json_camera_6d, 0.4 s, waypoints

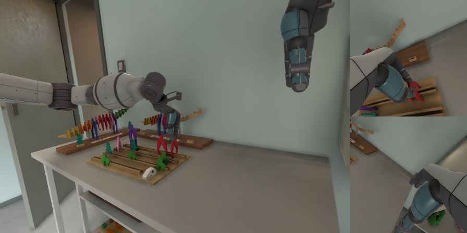R 234 -69 352, 6 98 18, 51 -19 84, 119, tips 21 -14 152, 30 130 154, 6 130 155. L -6 85 814, 6 98 19, -35 19 -92, 4, tips 21 -37 153, 25 -69 156, 8 -54 93. Base. Camera 338, -6 -98 -18
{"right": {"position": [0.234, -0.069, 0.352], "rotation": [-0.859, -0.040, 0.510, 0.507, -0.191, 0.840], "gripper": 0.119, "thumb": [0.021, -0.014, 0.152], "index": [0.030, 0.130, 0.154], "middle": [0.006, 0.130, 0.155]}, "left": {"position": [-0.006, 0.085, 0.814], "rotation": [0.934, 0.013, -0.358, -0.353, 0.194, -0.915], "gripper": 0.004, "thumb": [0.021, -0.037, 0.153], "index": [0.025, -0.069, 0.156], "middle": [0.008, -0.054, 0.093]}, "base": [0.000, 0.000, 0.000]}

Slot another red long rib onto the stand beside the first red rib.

{"right": {"position": [0.234, -0.069, 0.352], "rotation": [-0.859, -0.041, 0.510, 0.508, -0.191, 0.840], "gripper": 0.119, "thumb": [0.021, -0.014, 0.152], "index": [0.030, 0.130, 0.154], "middle": [0.006, 0.130, 0.155]}, "left": {"position": [-0.008, 0.067, 0.812], "rotation": [0.934, 0.014, -0.358, -0.354, 0.192, -0.915], "gripper": 0.000, "thumb": [0.022, -0.049, 0.150], "index": [0.027, -0.060, 0.152], "middle": [0.008, -0.055, 0.086]}, "base": [0.000, 0.000, 0.000]}
